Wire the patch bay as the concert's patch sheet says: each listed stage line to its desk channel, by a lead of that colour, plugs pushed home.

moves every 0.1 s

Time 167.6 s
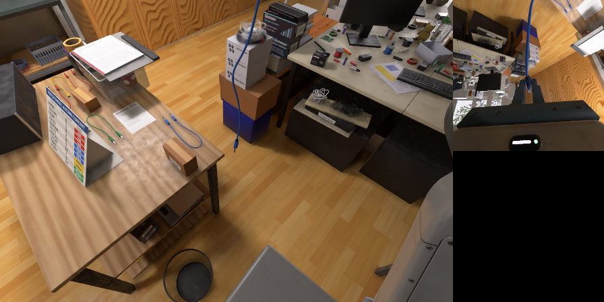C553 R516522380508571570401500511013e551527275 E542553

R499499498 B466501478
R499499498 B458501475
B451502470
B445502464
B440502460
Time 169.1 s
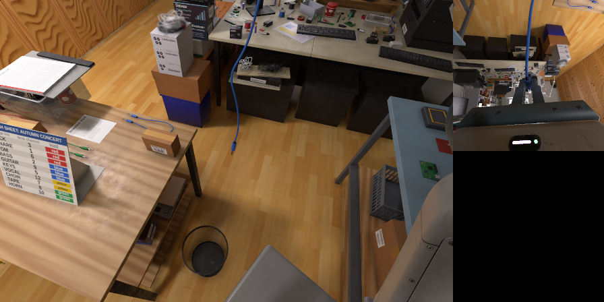C553 R517522380508571570401500511013e552527276 E542553

B448502464
B455502470
R500501501 B462501475
B470501481
R500500500 B479501488
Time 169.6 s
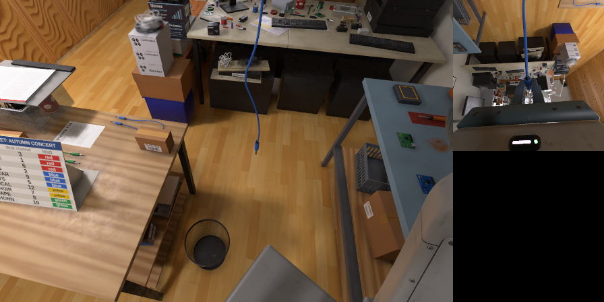C553 R517522380508571570401500511013e551527275 E542553

B488500493
R500500501 B495500497
B496500497
B493500493
B487500489
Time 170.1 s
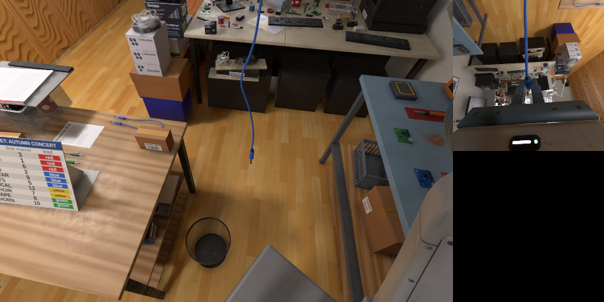C553 R516522380508571570401500511013e551527275 E542553

B482501486
B477501484
B472501483
B467501482
B462501479
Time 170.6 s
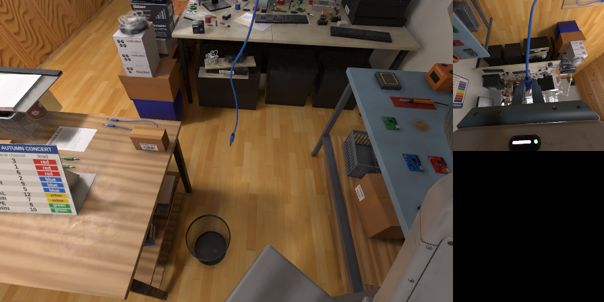C553 R516522380508571570401500511013e551527275 E542553

R500500499 B458501474
R501500500 B454501471
B450501467
B446502465
B443502461
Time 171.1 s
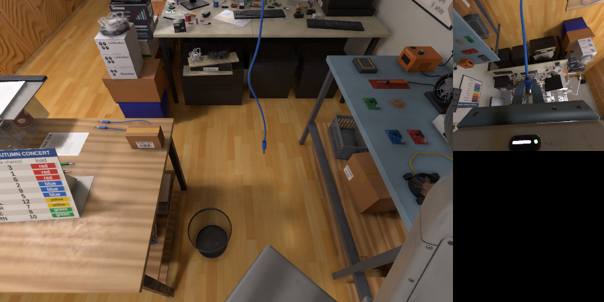C553 R516522381508571570401500511013e552527276 E542553

B440502459
B436502458
R500500499 B433503455
B431503452
B429503451
